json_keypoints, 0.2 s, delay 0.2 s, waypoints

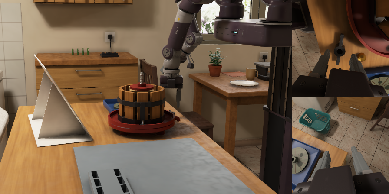R 248 -458 163, 40 -56 -73, -82 -58 0, 54. L 317 -155 63, 0 1 -100, 96 -27 0, 52. Base. Camera 782 1371 465, -22 -95 -23, -97 23 1
{"right": {"points": [200.1, -390.0, 250.0, 277.9, -436.0, 162.8, 217.2, -479.1, 163.1]}, "left": {"points": [317.5, -155.8, 183.3, 351.9, -164.5, 63.2, 282.8, -145.1, 63.5]}, "base": [0.0, 0.0, 0.000]}

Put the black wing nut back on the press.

{"right": {"points": [200.7, -389.1, 250.1, 278.5, -435.2, 162.9, 217.8, -478.2, 163.3]}, "left": {"points": [316.6, -154.2, 180.8, 351.5, -163.2, 60.9, 282.0, -145.6, 60.8]}, "base": [0.1, -0.8, 0.000]}
